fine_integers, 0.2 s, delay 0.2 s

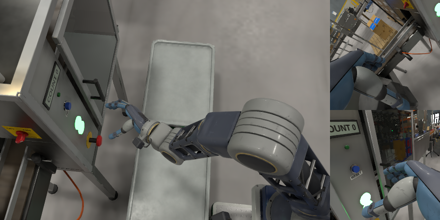R 741 -331 1195, 88 12 -45, 22 -96 16, 75, tips 13 -5 104, 18 83 105, 3 83 106, -10 83 102. L 565 5 1370, 0 0 -100, -100 0 0, 81, tips 13 10 103, 18 -89 104, 3 -89 105, -11 -90 102. Camera 553 -10 2005, 4 -42 -91, -99 -10 0
74125,-33128,119526,26297,4174,16309,7542,1259,-484,10445,1795,8345,10514,287,8291,10566,-1047,8347,10245,56484,522,136958,22196,-22219,-26,8060,1259,1028,10332,1776,-8898,10428,338,-8947,10526,-1057,-9013,10208

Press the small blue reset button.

done
